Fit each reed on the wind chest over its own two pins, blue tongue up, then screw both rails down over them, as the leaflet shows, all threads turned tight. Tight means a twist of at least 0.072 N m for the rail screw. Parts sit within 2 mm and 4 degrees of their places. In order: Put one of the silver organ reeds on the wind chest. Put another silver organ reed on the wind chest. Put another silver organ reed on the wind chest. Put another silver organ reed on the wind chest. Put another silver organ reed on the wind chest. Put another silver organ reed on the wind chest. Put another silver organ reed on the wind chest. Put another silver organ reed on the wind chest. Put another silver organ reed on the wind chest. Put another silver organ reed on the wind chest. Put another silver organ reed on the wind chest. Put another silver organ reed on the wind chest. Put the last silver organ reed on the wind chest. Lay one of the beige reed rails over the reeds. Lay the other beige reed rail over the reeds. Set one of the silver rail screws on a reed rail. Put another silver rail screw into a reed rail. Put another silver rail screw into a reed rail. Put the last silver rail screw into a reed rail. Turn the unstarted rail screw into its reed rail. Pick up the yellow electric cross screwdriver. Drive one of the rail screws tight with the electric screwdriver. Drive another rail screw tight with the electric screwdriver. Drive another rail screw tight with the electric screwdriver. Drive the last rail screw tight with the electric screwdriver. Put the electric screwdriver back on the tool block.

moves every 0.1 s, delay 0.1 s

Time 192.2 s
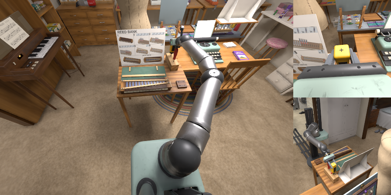C555 R558622488487549586599499515041e580595348

hold
R500500499500500500528
hold
R500499500
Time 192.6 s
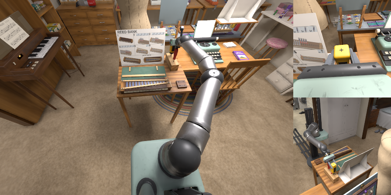C555 R558622488488549586599499515057e580595348

hold
R500499500
R501492497
R501483494
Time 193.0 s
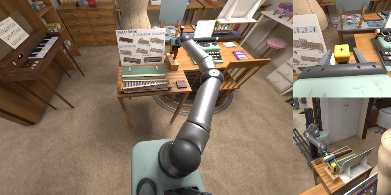C555 R558621488487549586599500515069e580595348

R502471489
R502462486
R503456485
R501457485
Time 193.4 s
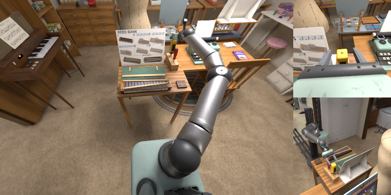C555 R559605482488549586599499514069e584584343

R501465488
R501476492
R501489496
hold
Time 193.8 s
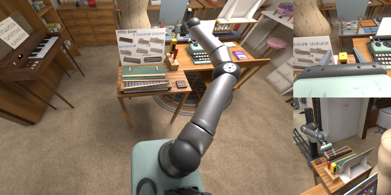C555 R560594478488549586599499515069e585578340

R500500500
hold
hold
hold
